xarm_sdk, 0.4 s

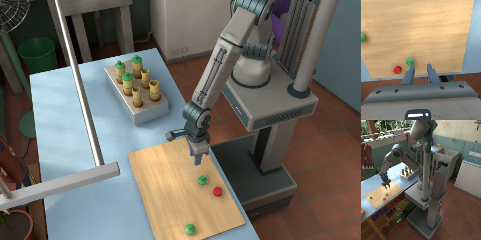R 417 285 910, -1 0 -100, 0 -100 0, 32. Base. Camera 712 947 1896, -23 -63 -74, -94 34 0
arm.set_servo_cartesian([416.8, 284.7, 910.4, 179.9, 0.5, 0.0])
arm.set_gripper_position(249)
base.move(0.0, 0.0, 0.0)

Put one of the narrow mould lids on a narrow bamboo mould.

arm.set_servo_cartesian([402.9, 329.0, 868.7, 180.2, 0.5, 0.0])
